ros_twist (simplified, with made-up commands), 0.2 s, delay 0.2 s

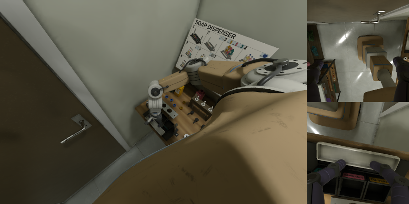R 300 -257 894, -2 0 -100, 99 15 -2, 44, tips 0 -31 146, 0 30 146. L 394 228 1414, 0 0 -100, 0 -100 0, 126, tips 0 75 146, 0 -74 147. Base. Head -40 55. Camera 71 -47 1583, 44 -37 -82, -64 -77 0

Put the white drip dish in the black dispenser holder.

right_twist: {linear: {x: 0.003, y: -0.001, z: -0.002}, angular: {x: 0.00, y: 0.01, z: -0.04}}
right_gripper: {position: 0.044}
right_thumb: {thumb_x: 0.000, thumb_y: 0.000, thumb_z: 0.000}
right_index: {index_x: 0.000, index_y: 0.000, index_z: 0.000}
left_twist: {linear: {x: 0.000, y: 0.000, z: 0.000}, angular: {x: 0.00, y: 0.00, z: 0.00}}
left_gripper: {position: 0.126}
left_thumb: {thumb_x: 0.000, thumb_y: 0.000, thumb_z: 0.000}
left_index: {index_x: 0.000, index_y: 0.000, index_z: 0.000}
cmd_vel: {linear: {x: 0.000, y: 0.000}, angular: {z: 0.00}}
head: {pan: 0.00, tilt: 0.00}
